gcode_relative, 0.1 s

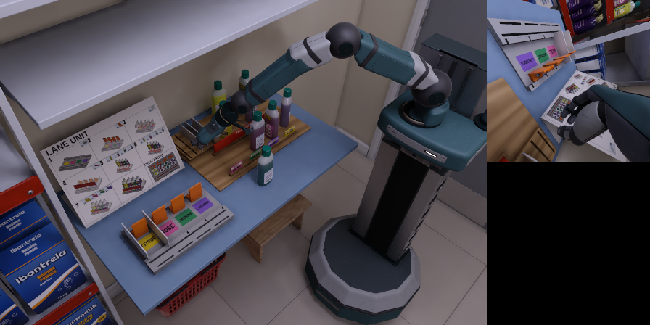R 573 -505 1026, -12 -53 -84, 99 -8 -9, 15, tips 14 32 124, 23 62 126, 3 61 125. Base. Camera 1192 349 2022, -48 -50 -72, -73 69 1

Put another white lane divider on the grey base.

G91 G1 X-10.2 Y-19.0 Z-12.7 A0.0 B1.2 C-0.6 S16.8
M100 (index) -1.1 -0.9 -0.7
